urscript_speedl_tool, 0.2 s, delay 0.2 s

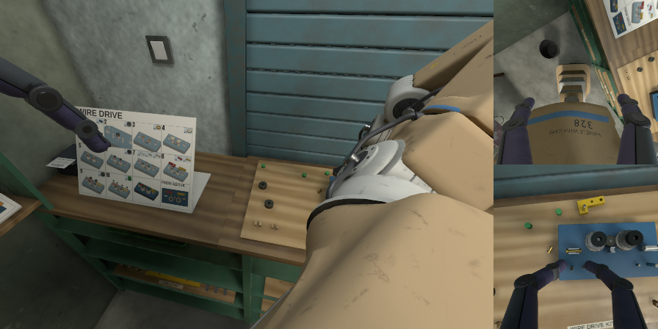R 310 432 427, 13 93 34, 94 0 -35, 27, tips 0 -22 146, 0 21 146. L -189 106 103, 0 100 0, 58 0 81, 126, tips 0 75 146, 0 -74 147. Base. Head -54 40. Camera 543, 0 65 76, 100 0 0

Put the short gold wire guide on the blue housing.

speedl(in_tool([0.016, -0.068, 0.028, -0.41, -0.10, 1.14]), a=5) # right
rq_move(200) # right
set_thumb([0.000, 0.000, 0.000]) # right
set_index([0.000, 0.000, 0.000]) # right
speedl(in_tool([-0.001, 0.000, 0.000, 0.00, 0.00, 0.00]), a=5) # left
rq_move(0) # left
set_thumb([0.000, 0.000, 0.000]) # left
set_index([0.000, 0.000, 0.000]) # left
set_base([0.000, 0.000, 0.00])
set_head([0.00, 0.00])
